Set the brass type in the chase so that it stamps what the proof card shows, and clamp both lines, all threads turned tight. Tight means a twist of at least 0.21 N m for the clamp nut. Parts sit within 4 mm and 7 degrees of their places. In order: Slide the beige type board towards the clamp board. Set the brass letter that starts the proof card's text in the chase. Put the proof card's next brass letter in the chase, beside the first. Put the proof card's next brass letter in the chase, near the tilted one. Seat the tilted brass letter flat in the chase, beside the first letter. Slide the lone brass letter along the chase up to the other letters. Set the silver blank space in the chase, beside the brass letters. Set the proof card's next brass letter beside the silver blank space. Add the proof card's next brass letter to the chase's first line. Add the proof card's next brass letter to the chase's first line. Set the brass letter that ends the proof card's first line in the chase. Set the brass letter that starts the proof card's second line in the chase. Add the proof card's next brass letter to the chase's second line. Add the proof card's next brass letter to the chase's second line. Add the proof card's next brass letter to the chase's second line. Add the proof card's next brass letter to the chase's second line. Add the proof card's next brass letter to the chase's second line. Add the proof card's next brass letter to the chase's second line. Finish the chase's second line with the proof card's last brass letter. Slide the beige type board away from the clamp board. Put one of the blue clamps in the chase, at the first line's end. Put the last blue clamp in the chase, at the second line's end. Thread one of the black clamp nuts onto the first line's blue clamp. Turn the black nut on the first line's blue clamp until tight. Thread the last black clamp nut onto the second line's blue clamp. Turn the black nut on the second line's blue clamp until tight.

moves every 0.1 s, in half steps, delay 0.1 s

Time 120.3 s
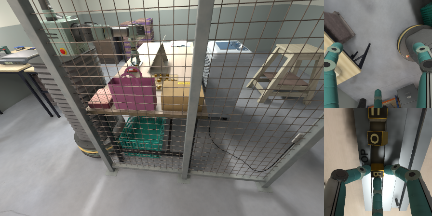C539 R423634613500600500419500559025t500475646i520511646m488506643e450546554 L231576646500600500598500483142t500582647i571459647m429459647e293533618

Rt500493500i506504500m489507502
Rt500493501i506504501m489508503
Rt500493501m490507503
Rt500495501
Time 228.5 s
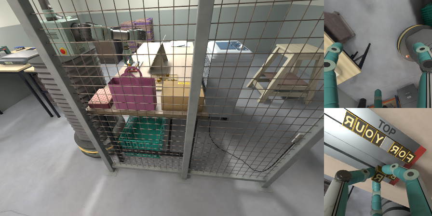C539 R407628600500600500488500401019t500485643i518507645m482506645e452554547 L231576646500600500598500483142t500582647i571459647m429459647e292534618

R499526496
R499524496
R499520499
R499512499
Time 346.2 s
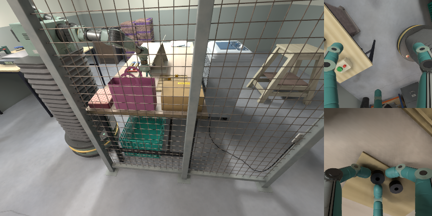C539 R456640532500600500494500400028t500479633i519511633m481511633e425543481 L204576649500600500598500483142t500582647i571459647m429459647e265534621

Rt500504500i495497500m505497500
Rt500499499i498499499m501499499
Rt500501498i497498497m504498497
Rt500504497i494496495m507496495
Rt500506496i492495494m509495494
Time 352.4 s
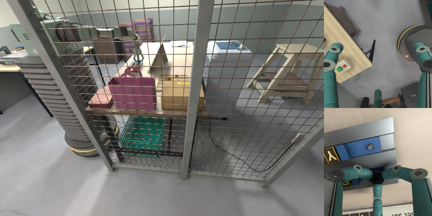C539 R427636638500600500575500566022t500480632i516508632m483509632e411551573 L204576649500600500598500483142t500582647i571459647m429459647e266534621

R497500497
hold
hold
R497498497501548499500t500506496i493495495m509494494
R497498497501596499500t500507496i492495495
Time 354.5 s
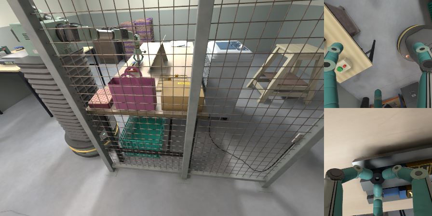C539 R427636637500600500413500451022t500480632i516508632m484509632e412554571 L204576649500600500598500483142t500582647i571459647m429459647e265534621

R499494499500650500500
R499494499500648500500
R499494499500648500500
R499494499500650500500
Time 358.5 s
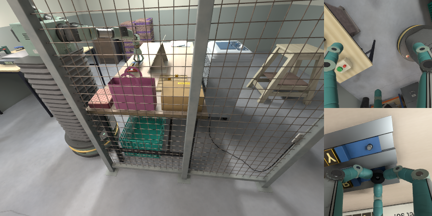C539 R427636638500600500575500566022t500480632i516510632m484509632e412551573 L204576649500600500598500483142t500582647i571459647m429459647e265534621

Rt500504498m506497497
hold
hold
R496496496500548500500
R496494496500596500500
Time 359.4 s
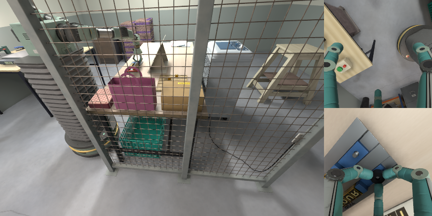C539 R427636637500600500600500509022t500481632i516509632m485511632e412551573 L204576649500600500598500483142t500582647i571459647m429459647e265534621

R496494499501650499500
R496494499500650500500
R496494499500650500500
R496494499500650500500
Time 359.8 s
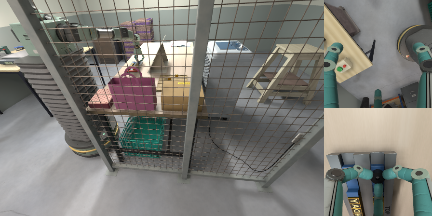C539 R427636637500600500571500429021t500481632i516509632m484510632e412552572 L204576649500600500598500483142t500582647i571459647m429459647e265534621

R496494499499648499500
R496494499499648499500
R497494500499648499500
R499494499501650499500
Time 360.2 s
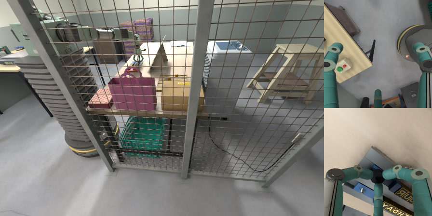C539 R427636637500600499481499402021t500481632i516509632m485510632e412554572 L204576649500600500598500483142t500582647i571459647m429459647e265534621

R499494499501650499500
R499494499501650499500
R499494499500650500500m507492494
R499494499500650500500
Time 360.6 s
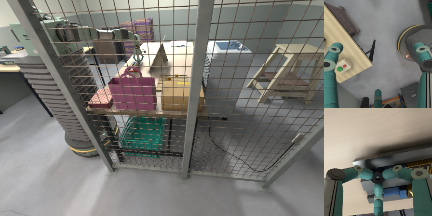C539 R427636638500600500413500451021t500481632i517509632m485510632e412555571 L204576649500600500598500483142t500582647i571459647m429459647e265534621

R499494499500648500500
R499494499499648499500
R499494496499648499500
R499494496500650500500
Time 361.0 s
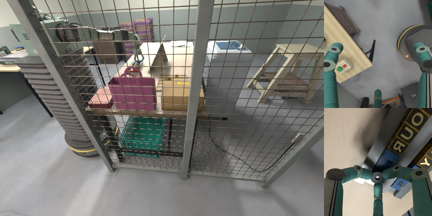C539 R427636638500600500406500535021t500481632i516509632m484509632e412556571 L204576649500600500598500483142t500582647i571459647m429459647e265534621

R499494496500650500500
R499494496500650500500
R499494496500650500500
R499496496500642500500t500505497i493496495m506495496e493504507
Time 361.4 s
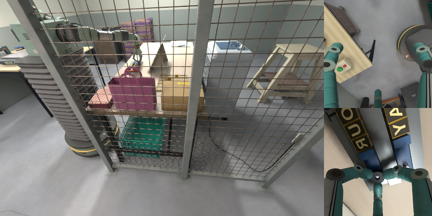C539 R427636638500600500467500594021t500481632i516509632m484509632e412557570 L204576649500600500598500483142t500582647i571459647m429459647e265534621

R497496494500606500500t500502499i498498499m502498499
Rt500499500i501500500m499500500
R496496496500482500500t500497500i502501500m498501500
R496498496500420500500t500496500i503502500m497502500
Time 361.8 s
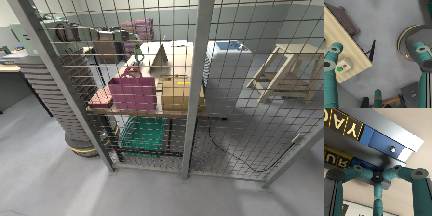C539 R427635638500600500522500598023t500480632i517509632m484510632e412557570 L204576649500600500598500483142t500582647i571459647m429459647e266534621

R497498497500378500500
R497496497500362500500i502501500m498501500
R497496500500358500500
R496494499501358499500
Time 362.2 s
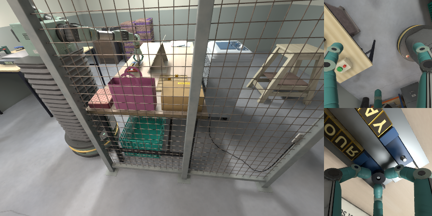C539 R427636637499600500457500590029t500477632i520511632m481511632e412556571 L204576649500600500598500483142t500582647i571459647m429459647e266534621

R496496499501358499500
R497496497500358500500i500501500
R497496497500358500500
R499496499500358500500
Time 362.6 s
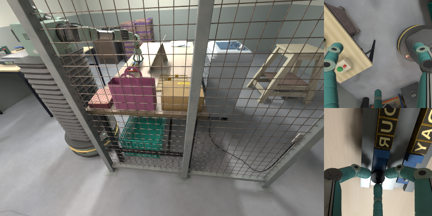C539 R427636638500600500404500529030t500476632i520511632m481511632e412555571 L204576649500600500598500483142t500582647i571459647m429459647e265534621

R497496497500358500500
R497496497500358500500
R497496497500358500500
R497496497500358500500
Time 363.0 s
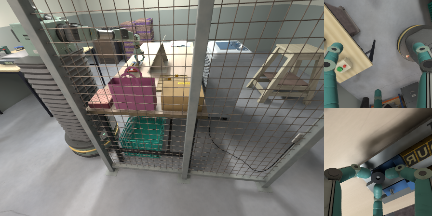C539 R427636638500600500414499449030t500476632i520512632m480511632e412554572 L204576649500600500598500483142t500582647i571459647m429459647e265534621

R499496496500356500500
R497494497500356500500
R497494497501358501500
R497496497501358501500
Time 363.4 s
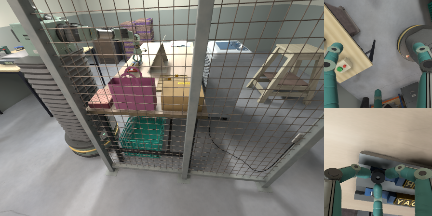C539 R427636638500600499480499402030t500476632i520512632m480511632e412553572 L204576649500600500598500483142t500582647i571459647m429459647e265534621

R497496497500358500500
R497496497500358500500
R497496497500358500500
R497496497500358500500
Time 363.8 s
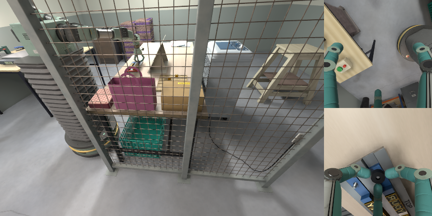C539 R427636638500600499559499419030t500476632i520512632m480511632e412552573 L204576649500600500598500483142t500582647i571459647m429459647e265534621

R497496497500358500500
R497496497501358501500
R497496497501358501500
R497496497500358500500t500504500i497498500m503498500
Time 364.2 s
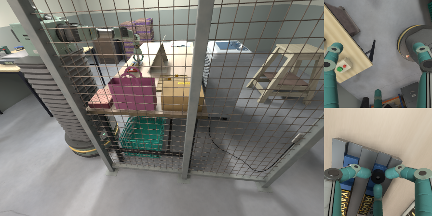C539 R427636638500600500599500489030t500476632i520512632m480511632e412551573 L204576649500600500598500483142t500582647i571459647m429459647e265534621

R497496497500358500500t500505500i496497500
R497496497500366500500m504498500
R497496497500404500500t500504500i496497500m500501500
R497496497500448500500t500500499i498499499m502500499
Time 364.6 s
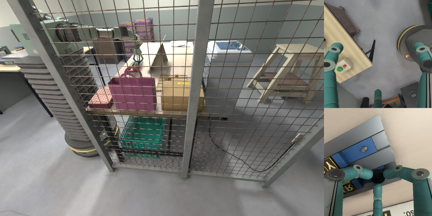C539 R427636638500600500577500564023t500481632i517510633m483509632e412551573 L204576649500600500598500483142t500582647i571459647m429459647e265534621

Rt500501498i496497497m504498497
hold
Rt500503499m504497498
Ri496498498m504497499
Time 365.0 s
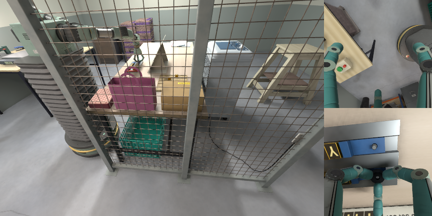C539 R427636638500600500567500574022t500481631i516509632m483510631e412551573 L204576649500600500598500483142t500582647i571459647m429459647e265534621

R499498496500526500500
R499498496500574500500
R499498496500618500500i495497498m504496498
R497500497500644500500t500504498i494497497m505496497
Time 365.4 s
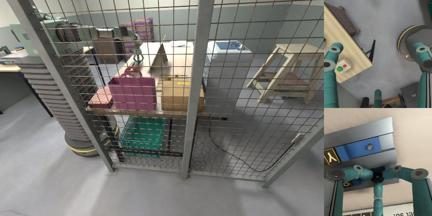C539 R427635638500600500587500549022t500481632i516509632m484510632e412551573 L204576649500600500598500483142t500582647i571459647m429459647e266534621

R496500496500652500500m506495497
R496500496499654499500t500505497i493497496m506495496
R496500496499654499500t500506497i492496496m507494496
R496500496499654499500
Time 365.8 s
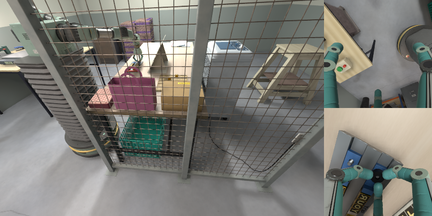C539 R427635638500600500593500464021t500481632i516509632m484510632e411552573 L204576649500600500598500483142t500582647i571459647m429459647e266534621

R496500496501654499500t500507496i491495494m508493494
R496500496501654499500
R496500496500654500500t500508496i489495494m509492494
R496500499500652500500
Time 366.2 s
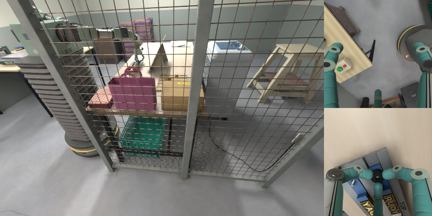C539 R427635637500600500531500405021t500481632i516509632m484510632e412552572 L204576649500600500598500483142t500582647i571459647m429459647e266534621

R496500499500654500500
R496500499500654500500
R496500499500654500500
R496500499500654500500
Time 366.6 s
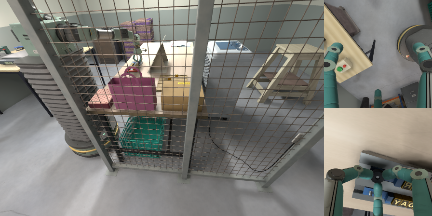C539 R427635637500600500446500416021t500481632i516509632m484510632e412554572 L204576649500600500598500483142t500582647i571459647m429459647e266534621

R496500499500654500500
R496500499500654500500m509491493
R496500499500652500500
R497498500500652500500
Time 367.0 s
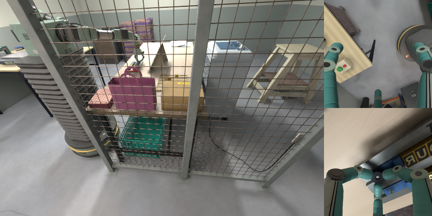C539 R427635637500600500401500489021t500481632i516509632m484509632e412555571 L204576649500600500598500483142t500582647i571459647m429459647e265534621

R497498500500652500500
R497498500500654500500
R499498499500654500500
R499498499500654500500
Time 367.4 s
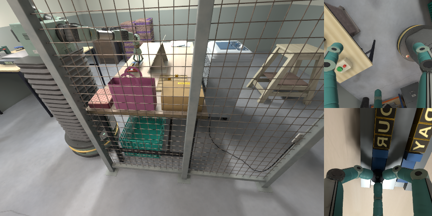C539 R427635637500600500421500561021t500481632i516509632m484509632e412556571 L204576649500600500598500483142t500582647i571459647m429459647e265534621

R499498499500654500500
R499498499500654500500
R499498499500630500500t500504498i495497497m505495497
R500498497500588500500t500500499i500499500m501500500
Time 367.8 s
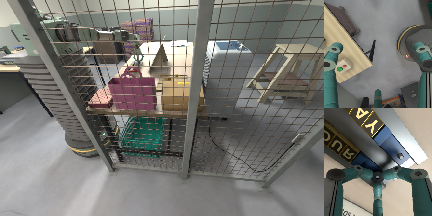C539 R426636638500600500497500600021t500481632i515509632m483509632e412557570 L204576649500600500598500483142t500582647i571459647m429459647e265534621

R499498496500520500500t500498500i501501500m499501500
R499498496500450500500t500497500i502502500m497502500
R497498497500396500500t500496500i503503500m496502500
R497498497500368500500
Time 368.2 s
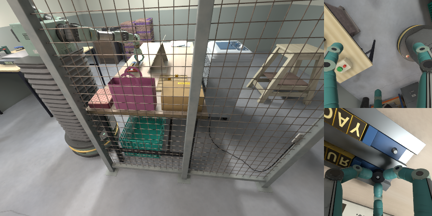C539 R427636637500600500496500600027t500478632i518511632m481511632e412557570 L204576649500600500598500483142t500582647i571459647m429459647e265534621

R496496499500358500500i502501500
R497496497500358500500i502501500
R496494499500358500500
R497494497501358501500
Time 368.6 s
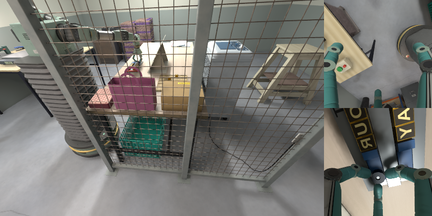C539 R427636637500600500424500565031t500476632i520512632m480512632e412556571 L204576649500600500598500483142t500582647i571459647m429459647e266534621

R497496497501358501500
R497496497500358500500
R497496497501358499500
R496496499501358499500
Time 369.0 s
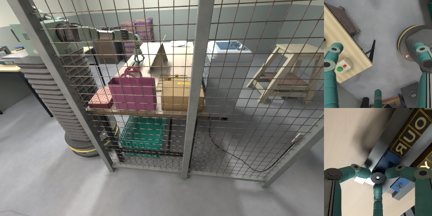C539 R427636638500600500401500488031t500476632i520512632m480512632e412555571 L204576649500600500598500483142t500582647i571459647m429459647e265534621

R497496497500358500500
R497496497500358500500
R499496499500356500500
R497496497500358500500
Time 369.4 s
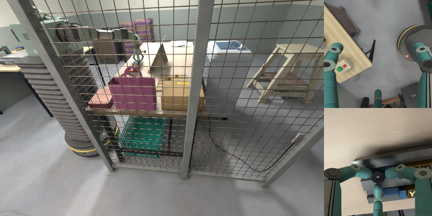C539 R427636638500600500442500419031t500476632i520512632m480512632e412554572 L204576649500600500598500483142t500582647i571459647m429459647e265534621

R497496497500358500500
R497496497500358500500
R497496497500358500500
R497496497500358500500
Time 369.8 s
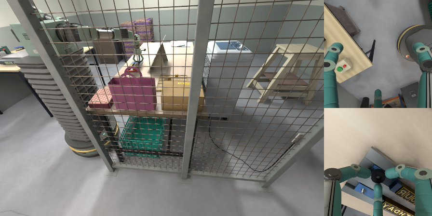C539 R427636638500600499521499402031t500476632i520512632m480512632e412553572 L204576649500600500598500483142t500582647i571459647m429459647e265534621

R497496497500358500500
R497496497500358500500
R497496497501358501500
R497494497501358501500
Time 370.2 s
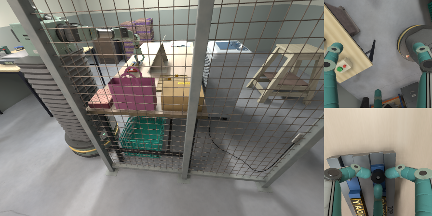C539 R427636638500600500586500449031t500476632i520512632m480512632e412552572 L204576649500600500598500483142t500582647i571459647m429459647e265534621

R499496496500358500500
R497496497500358500500
R497496497500358500500t500505500i496497500m504498500
R497496497500358500500
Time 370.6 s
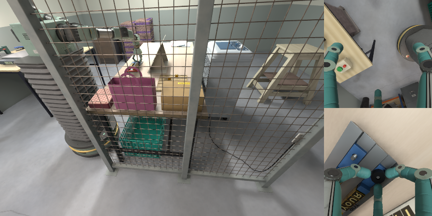C539 R427636638500600500596500530029t500477632i520512633m481511632e412551573 L204576649500600500598500483142t500582647i571459647m429459647e265534621

R497496497500382500500t500505500i496497500m504498500
R497496497500426500500t500503500i496498500m504498500
Rt500499500i498499499m502499499
Rt500501498i496498497m505497497
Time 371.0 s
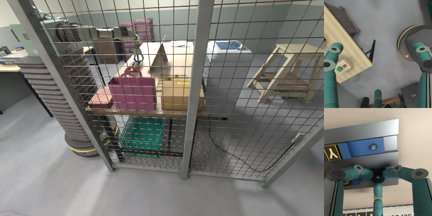C539 R427636638500600500568500574022t500481633i516509633m483510633e412551573 L204576649500600500598500483142t500582647i571459647m429459647e265534621

hold
Rt500504499i496498498
R497498497500508500500
R497498497500548500500
R497498497500596500500
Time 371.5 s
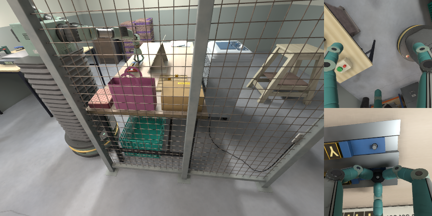C539 R427636638500600500569500572021t500481632i516509632m484510632e412551573 L204576649500600500598500483142t500582647i571459647m429459647e266534621

R497498497500634500500
R497498497500650500500m504496498
R497500497499654499500t500503498i494498497m505496497
R497500497499654499500t500504498i493497497m505495497
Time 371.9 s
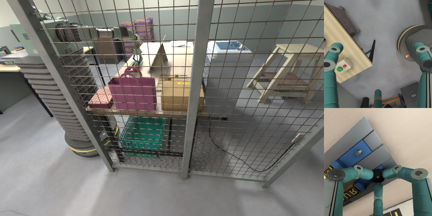C539 R427636638500600500600500508021t500481632i517509633m484510632e412552573 L204576649500600500598500483142t500582647i571459647m429459647e266534621

R497498497499654499500
R497498497501654499500t500505497i492496495m507494496
R497498497501654499500
R497498497500654500500t500506497i491495494m508494495
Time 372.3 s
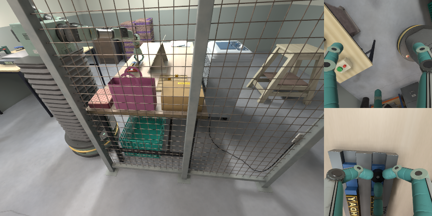C539 R427636638500600499577500436021t500481632i516509633m484510632e411552573 L204576649500600500598500483142t500582647i571459647m429459647e266534621

R497498497500654500500t500507496i490495493m509493494
R497498497500652500500
R497498497499652499500i488495492m510492493
R497498497500652500500
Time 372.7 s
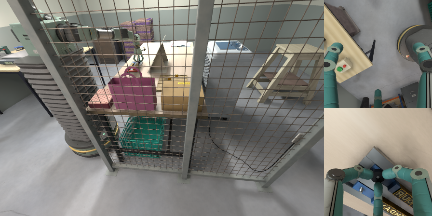C539 R427636638500600500487500401021t500481632i516509633m484510632e412554572 L204576649500600500598500483142t500582647i571459647m429459647e265534621

R497498497500652500500
R497498497500652500500
R496498499499652499500
R496498499499652499500e490504510
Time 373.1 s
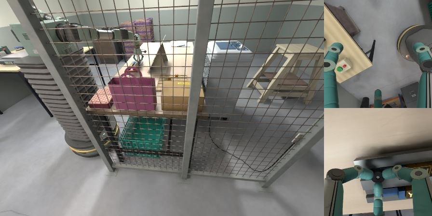C539 R427636637499600500415499447021t500481632i516509633m484510632e412555571 L204576649500600500598500483142t500582647i571459647m429459647e265534621

R496498499499652499500
R496498499500652500500
R496498499500652500500
R497498497500652500500
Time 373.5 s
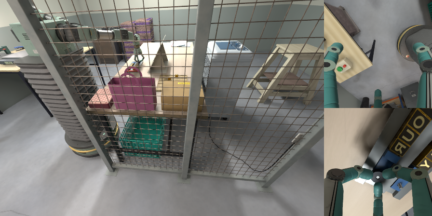C539 R427636637500600500405500533021t500481632i516509633m484509632e412555571 L204576649500600500598500483142t500582647i571459647m429459647e265534621

R497498497500652500500
R497498497500652500500
R497498497500652500500
R499498499500644500500t500506496i491496494m507494495
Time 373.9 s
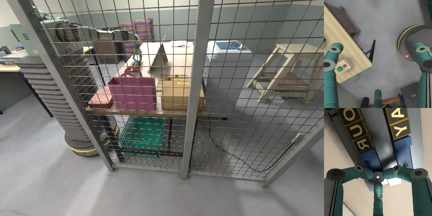C539 R427636637500600500465500594021t500481632i516509633m484509632e412556571 L204576649500600500598500483142t500582647i571459647m429459647e265534621

R499498499500608500500t500502499i497499499m503498499
Rt500499500i501500500m499500500
R497498497500484500500t500498500i502501500m498501500
R497498497500420500500t500496500i503502500m496502500
